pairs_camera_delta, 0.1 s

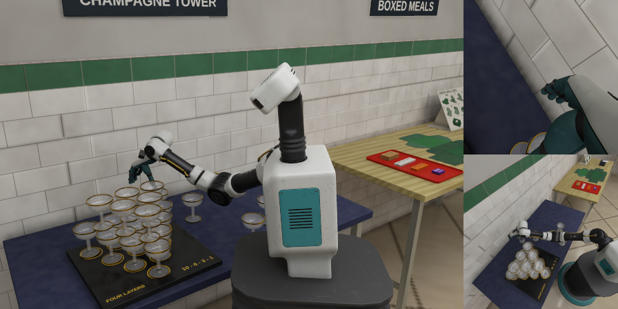R -368 119 1633, 0 94 34, -89 -15 44, 96, tips 15 -13 123, 21 106 124, 4 106 125, -12 107 122, -27 101 104. Base. Camera 825, 0 -94 -33

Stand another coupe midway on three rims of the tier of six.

position x=+5 y=-2 z=+3 rotation rx=-0.3 ry=-0.1 rz=+0.3 index index_x=+0 index_y=+1 index_z=+0 middle middle_x=+0 middle_y=+0 middle_z=+0 little little_x=+0 little_y=+4 little_z=-2 | base forward=-16 left=-13 turn_left=-0.1
